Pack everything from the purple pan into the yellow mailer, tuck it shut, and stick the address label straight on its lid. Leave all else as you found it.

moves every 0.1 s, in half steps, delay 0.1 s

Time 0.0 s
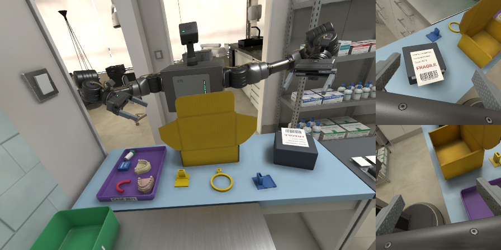C529 R440568414585552491485507401110e354562470 L594560394438555444434503575110e656553487

hold
B497500506
B490500521
B481499540
R506496506 L508498508 B474499555
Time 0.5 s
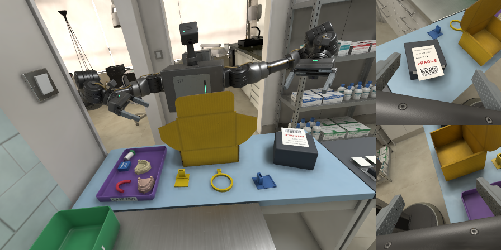C529 R446569413586552495490507401110e357562466 L601561402441555441430503572110e658553498

R508496507 B471498559
R504498502 B473499554
B480499540
L493500494 B490500520
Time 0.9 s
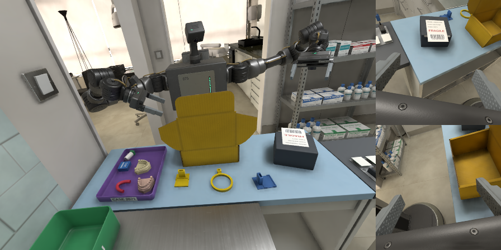C529 R466568418585552508506506400110e369562454 L621560431451554432420503560110e661553533

R493504494
L496502491
hold
L500498502
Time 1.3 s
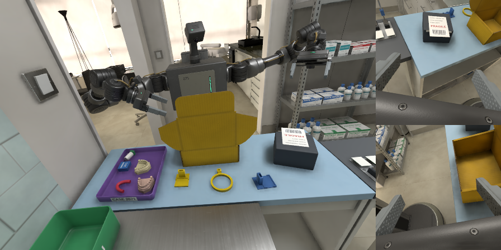C529 R466568417585552509506507400110e370562454 L621561431451555432420503560110e661553535

hold
hold
hold
hold
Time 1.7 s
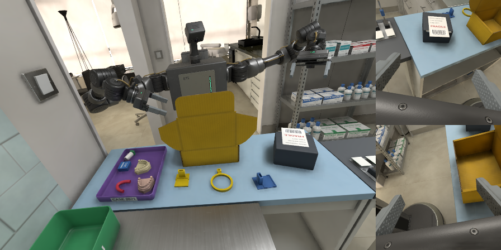C529 R466568418585552509506507400110e370562454 L621560431451555432420503560110e661553535

R500494500 L500494500
R500484502e500486500 L500484502e500486500
R500472500e500472500 L500472500e500470502
R500460500e500458500 L500460500e500460500
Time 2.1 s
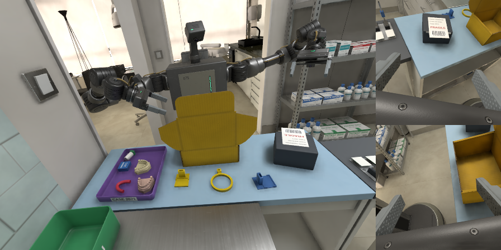C529 R466565418585552509506507400110e370560454 L621557431451555432420503560110e661550535

R500450500e500452498 L500450500e501456496
R500448502e500452498 L500448500e501456496
R500452502e500454500 L500454500e500456498
R500452500e500454500 L500452500e500454500
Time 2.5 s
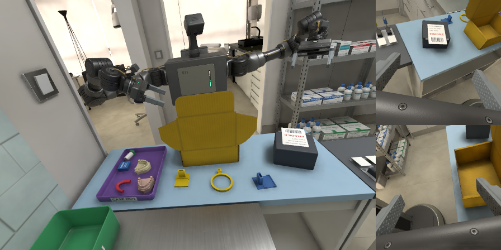C529 R466555418585552509506507400110e370550454 L621548431451555432420503560110e662541534

R500460500e500460500 L500458500e500458500
R500460500e500460500 L500458500e500460500
R500464500e500464500 L500464500e500464500
R500462500e500462500 L500464500e500464500
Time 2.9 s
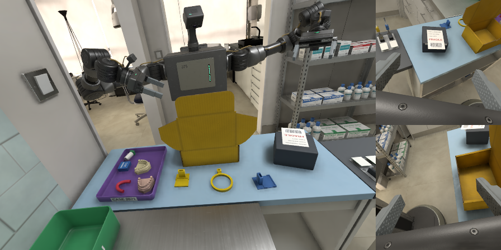C529 R466547418585552509506507400110e370542454 L621540431451555432420503560110e661533534

R500464500e500464500 L500462500e502464500
R500460500e500458500 L500458500e500458500
R500458500e500456500 L500456500e500456502
R500458502e500460500 L500460502e500458502
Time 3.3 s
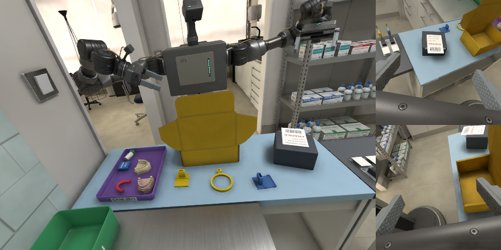C529 R466539418585552509506507400110e370534454 L621532431451555432420503560110e662525534

R500456502e500458500 L500456502e500458500
R500456500e500456500 L498456500e500456500
R500458500e500456500 L500458500e500456500
R498458500e500458500 L500460500e500456502
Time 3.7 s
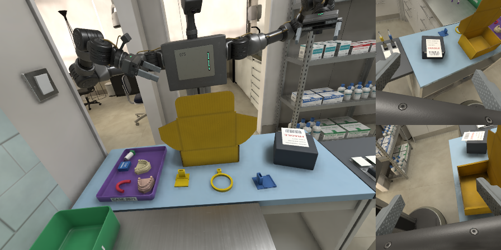C529 R466531418585552509506507400110e370526454 L621523431451555432420503560110e662517534

R500464500e498460501 L500464500e499456506
R500476500e498470501 L500476500e499466506
hold
R500496500 L500496500
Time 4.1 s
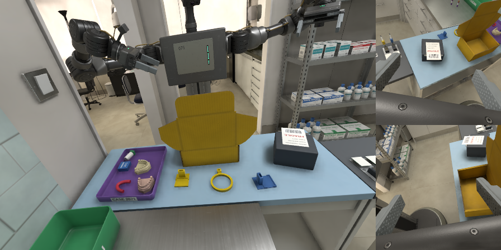C529 R466526418585552509506507400110e370520454 L621518431451555432420503560110e661510535

hold
hold
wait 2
L498500500
L496504493501502502500
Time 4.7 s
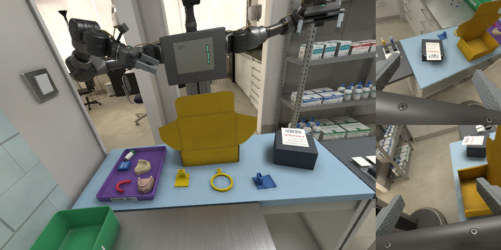C529 R466526418585552509506507400110e370520454 L621518431451555432420503560110e661510535

L491514479503502505500e506510473
L484526465504504507500e511522453
L473540448506508510500e515530436
L462550435508510510500e514534415
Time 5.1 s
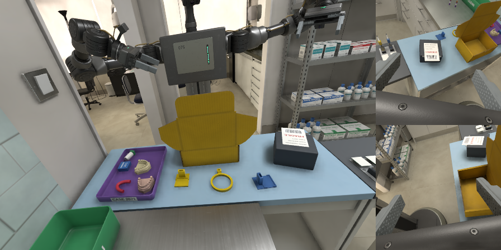C529 R466526418585552509506507400110e370520454 L618521427448554434421499561110e663514527

L448558426510512509500e508530397
L431564420513514505500e503526382
R498500500 L415570418514518501500e494522369
L402572419515518497500
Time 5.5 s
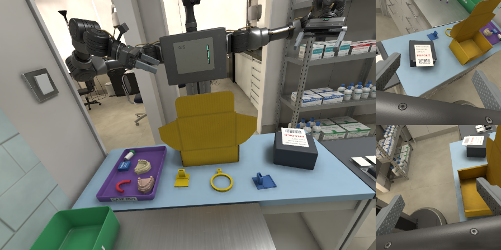C529 R467526418585552509506507400110e370520454 L607533412439556444427490568110e664519504

L399570425514518491500
L397570432514518485500
L399566439513518479500e449484367
L407560449510518474500e447430393
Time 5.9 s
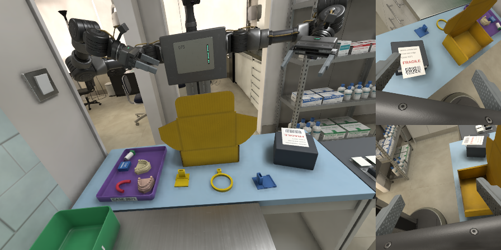C529 R467526418585552509506507400110e370520454 L587548397437565458436487576110e656523475

L421550459507516471500e446420409
L438544469505512470500e445440419
L451536474502510474500e443460427
L466528478501508478500e455468446
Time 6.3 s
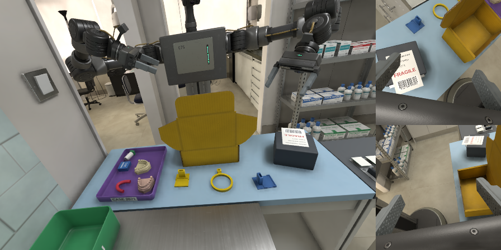C529 R466526418585552509506507400110e370520454 L572558389447579468442494582110e646510458

L479520485500506484500e464472463
L488510491500502490500
hold
L500500500500500498500
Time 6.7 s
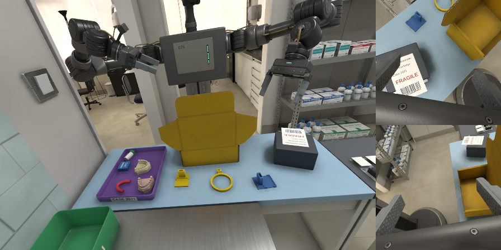C529 R466526418585552509506507400110e370520454 L568562386454584470445500583110e641506453

L502500500
hold
hold
R495504495501508502500
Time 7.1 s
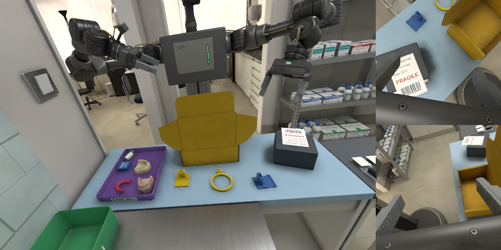C529 R466526418585552509506507400110e370520454 L568562386455584470445500584110e640506453

R490510489503518503500
R486516482507528506500
R482520479508534508500
R481522477508538508500
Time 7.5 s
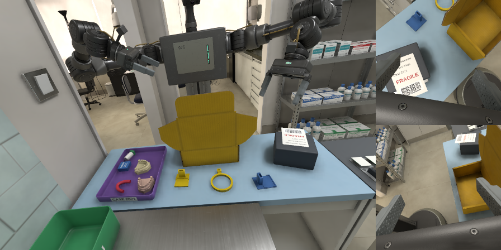C529 R464528415584554499493510401110e367521457 L568562386455584470445500584110e640506453

R479522475508538508500
R479522475508538508500
R479524476508538510500
R479524476508540510500
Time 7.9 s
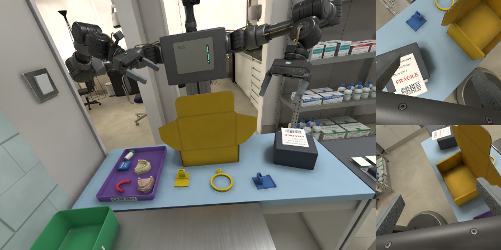C529 R460533410578559481467515407110e365521459 L568562386455584470445500584110e640506453

R477522476508540510500
R477522476508538508500
R477524476508538508500
R476526478508538508500e501476502
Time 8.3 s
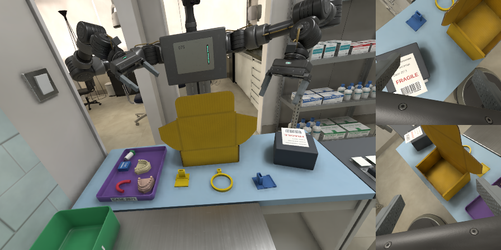C529 R456537405567565465443517420110e365520460 L568562386455584470445500584110e640506453

R476524478508540510500e500468500
R475522477508540510500e502458500
R475526477508540510500e507456497
R473524477508538508500e511452496 L500498500
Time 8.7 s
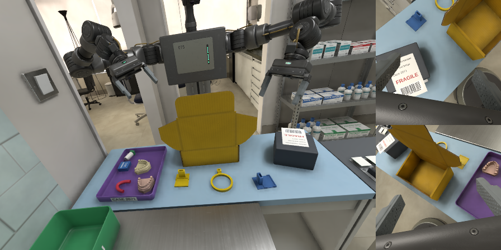C529 R451542401552572453422517440110e365513460 L568562386455584470445500584110e640506453

R472526479510538509500e514452493
R470526479510538509500e519450490
R468528478508538510500e523446489
R469528476508540510500e528444486
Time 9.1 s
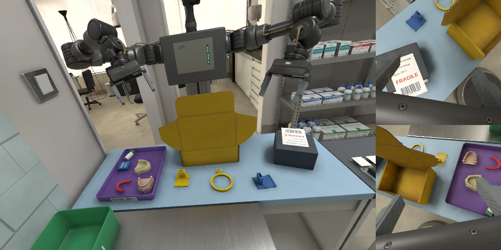C529 R445548396534577447408515463110e369503458 L568562386455584470445500584110e640506453

R469530476508540510500e533444483
R466530478508538508500e537450482
R464532477508538508500e540452481
R460534476508540510500e542452479
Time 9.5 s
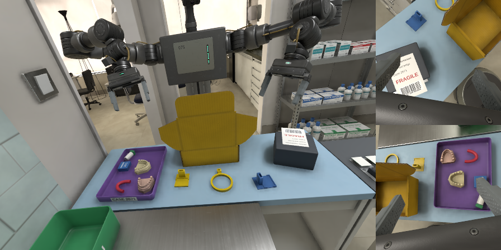C529 R439554392515582444401511489110e375493455 L568562386455584470445500584110e640506453

R459536474508540510500e551454475
R459536474508538510500e545472474
R459536474508536508500e544484471
R462534479506532508500e541486475
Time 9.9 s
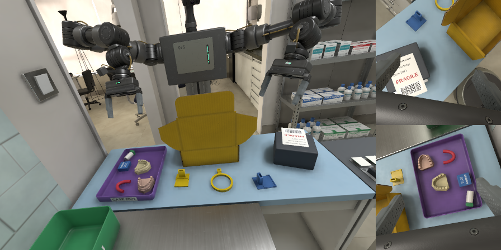C529 R431561386495585448401504517110e384487450 L568562386455584470445500584110e640506453

R469526482505524505500e531490481
R482514490503514505500
hold
hold
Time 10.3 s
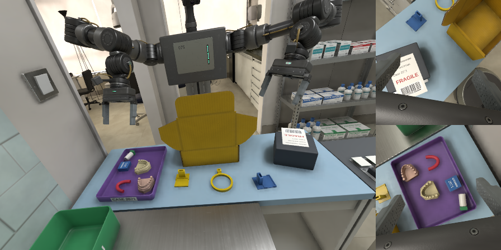C529 R426565383484586452405500531110e389486447 L568562386455584470445500584110e640506453

hold
R510522500500494498465
R519546498500488498500
R529576499500480500500
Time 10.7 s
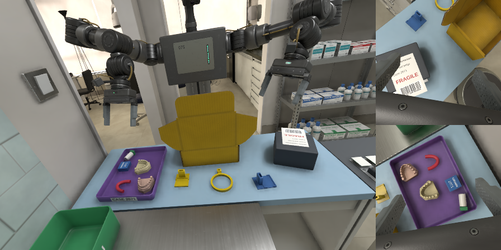C529 R427569383486587452404500527094e388488446 L568562386455584470445500584110e640506453

R536588496500476500500
R542600498500474500500
R542598496500474500500e506564475
R535584498500478500500e509552480
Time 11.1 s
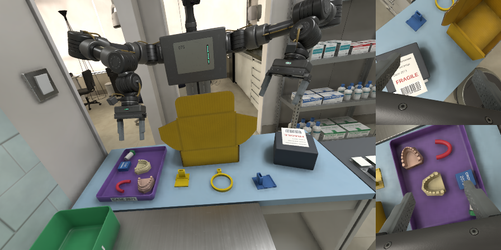C529 R435588382494587451401500511075e390501440 L568562386455584470445500584110e640506453

R527562498498484500500e505540487
R516534500499490498500
R506512499
hold
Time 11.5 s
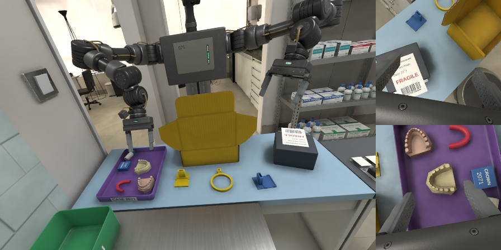C529 R439597382499587450400500503075e390506439 L568562386455584470445500584110e640506453

R500500502500500500500
hold
R499506494
R498520483
R498536473
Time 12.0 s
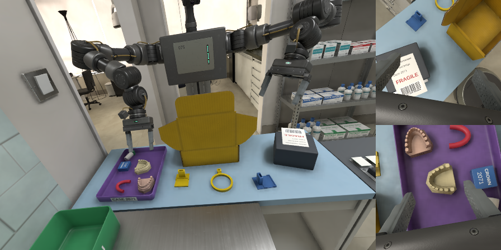C529 R439597381499587450400500503075e390508438 L568562386455584470445500584110e640506453

R498546467500502500500
R497550470
R498548481
R500538492500500500496
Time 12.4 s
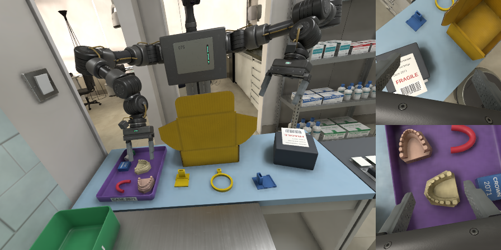C529 R438607375498587450400500504075e393515436 L568562386455584470445500584110e640506453

R500528498
R498520500
hold
R500502500500500500496
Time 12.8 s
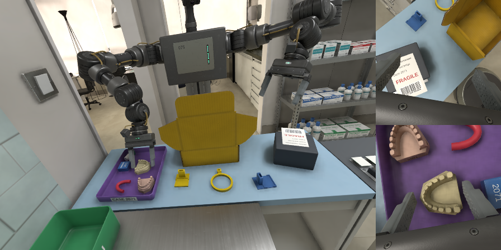C529 R438612375498587450400500504071e393518435 L568562386455584470445500584110e640506453

hold
R500500500500500500496
R500500500
R500500500500500500496
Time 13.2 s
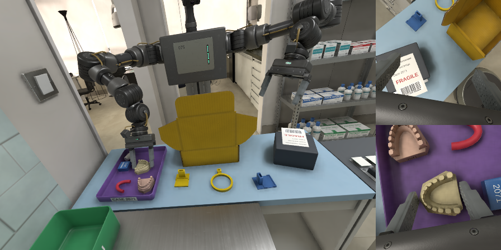C529 R438612375498587450400500504063e393518435 L568562386455584470445500584110e640506453

hold
R500500502500500500496
hold
R500492500
R500480500
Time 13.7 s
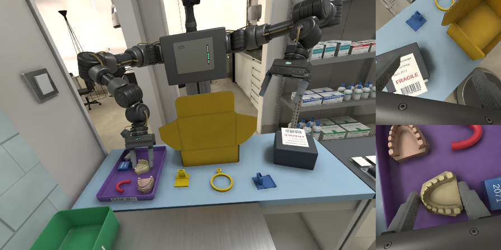C529 R438612375498587450400500504060e393518435 L568562386455584470445500584110e640506453

R501464502e502470500
R501450506
R500446508
R501452513
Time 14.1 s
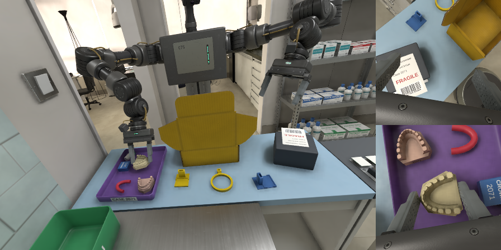C529 R438603376498587450400500504060e393512436 L568562386455584470445500584110e640506453

R499466512
hold
R500494502
hold
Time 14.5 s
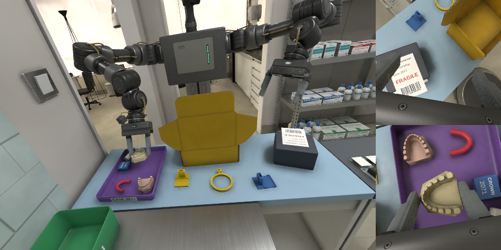C529 R438599377498587450400500504060e392509437 L568562386455584470445500584110e640506453

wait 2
R520490509
R541480518
R568468526
R583464530
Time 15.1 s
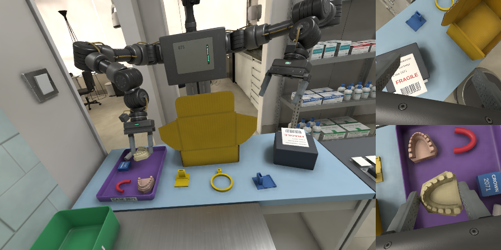C529 R443597379498587450400500504060e396506435 L568562386455584470445500584110e640506453

R598464527e583464470
R604468523e598466470
R605476515e601474473
R607482507500498500500e605486476
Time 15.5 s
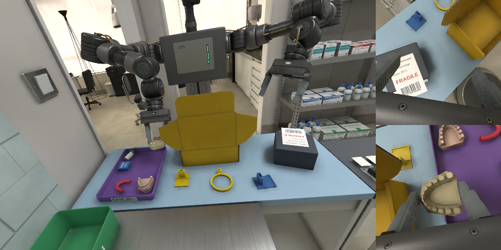C529 R463590384498587450400500504060e414500430 L568562386455584470445500584110e640506453

R610490497e604494479
R610498489
R604512486
R592526483
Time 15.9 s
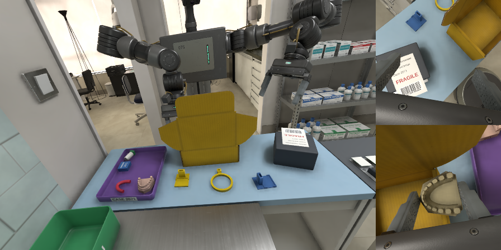C529 R484589384498587450400500503060e435501426 L568562386455584470445500584110e640506453

R562550488
R532570493498498500500
R509580498
R500574498
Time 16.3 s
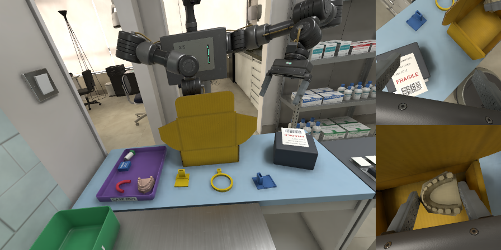C529 R496599381498587450400500503060e444511424 L568562386455584470445500584110e640506453

R498560500
R500542502
R500526502e509514498
R498518501
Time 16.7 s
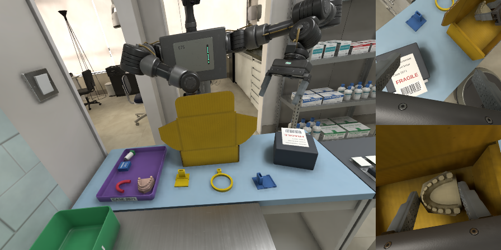C529 R496610381499586450400500502060e445518423 L568562386455584470445500584110e640506453

hold
R498504501500500500510
hold
hold
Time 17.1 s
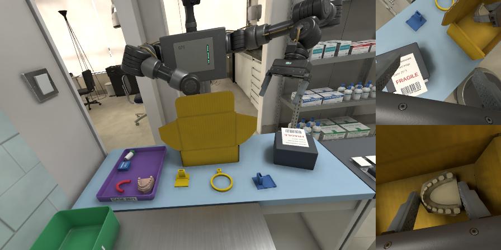C529 R495612381499586450400500502064e446518423 L568562386455584470445500584110e640506453

hold
hold
hold
R500474500
R500446500
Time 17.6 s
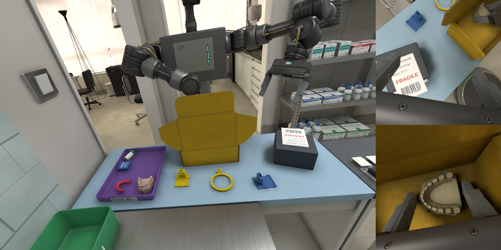C529 R495611381499586450400500502070e445517423 L568562386455584470445500584110e640506453

R500414500
R494402501502502500500
R467406502
R435426507506504499500
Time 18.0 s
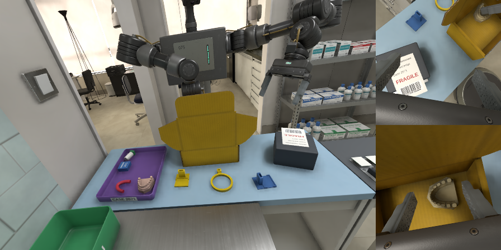C529 R493593382498587450400500503070e441505425 L568562386454584470445500584110e640506453

R403458512509506498500e408458513
R386484512511508498503
R381502509511510498500
R380508502513512499500
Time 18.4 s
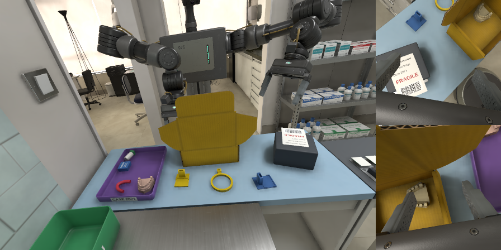C529 R473588384497590456400501508073e422499428 L568562386455584470445500584110e640506453

R385514491517514498500
R388522479521516497500
R396532461523520497500
R413536444523520497500e490524498
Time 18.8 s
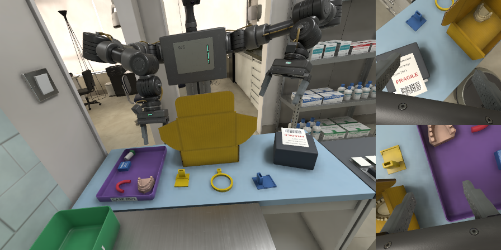C529 R450592380495595468402501519073e407503431 L568562386455584470445500584110e640506453

R447532422519516496500
R481522407513510499500
R507510411506506499500
R515504429
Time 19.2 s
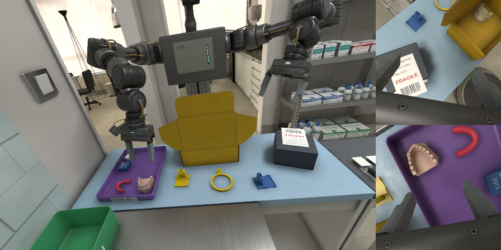C529 R444597363494598479404500527073e417509427 L568562386455584470445500583110e640506453

R510500459
hold
hold
R500500500
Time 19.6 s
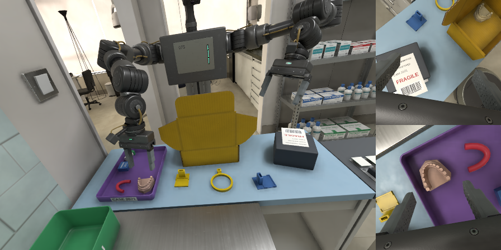C529 R445597358494598479404500528073e423511425 L568562386455584470445500584110e640506453

hold
hold
R498516491
R494532482
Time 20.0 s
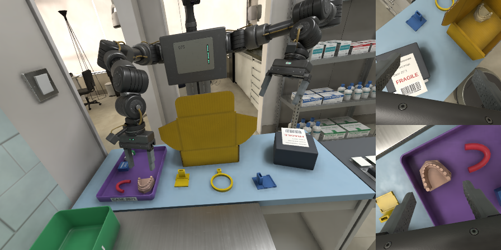C529 R445598358494598479404500528073e424511425 L568562386455584470445500584110e640506453

R491546477
R494548474498498501500
R496548481
R498542489498500500496
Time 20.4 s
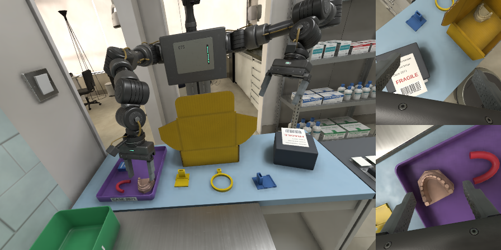C529 R444608353493597478404499527073e429520424 L568562386455584470445500584110e640506453

R499532498
R498526500
R498514500500500500496
R500506500
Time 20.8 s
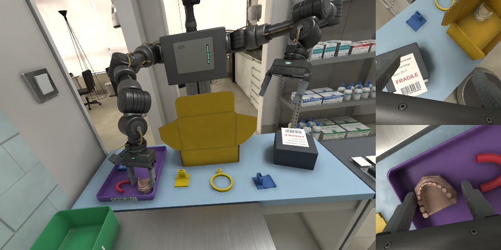C529 R443613353494597478404500527065e431524424 L568562386455584470445500584110e640506453

R500500500500500502496
hold
R500500500500500500496
hold
